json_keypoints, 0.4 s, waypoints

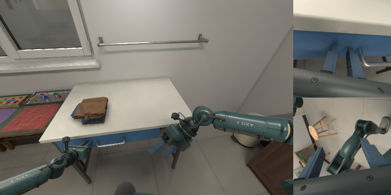R 325 -93 911, -16 70 -70, 14 -68 -72, 70. L 544 266 715, 81 -25 -53, -26 -96 7, 18. Base. Camera 116 -13 1337, 79 -12 -60, -15 -99 0
{"right": {"points": [343.7, -177.2, 994.7, 318.5, -62.5, 943.2, 331.4, -124.3, 878.6]}, "left": {"points": [446.2, 296.3, 777.6, 538.8, 247.6, 715.9, 548.6, 284.4, 713.3]}, "base": [0.0, 0.0, 0.000]}

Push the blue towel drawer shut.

{"right": {"points": [343.4, -177.4, 995.1, 318.2, -62.7, 943.6, 331.2, -124.4, 879.0]}, "left": {"points": [448.0, 296.4, 776.8, 540.0, 246.4, 715.1, 550.2, 283.3, 712.4]}, "base": [0.3, -0.1, 0.000]}
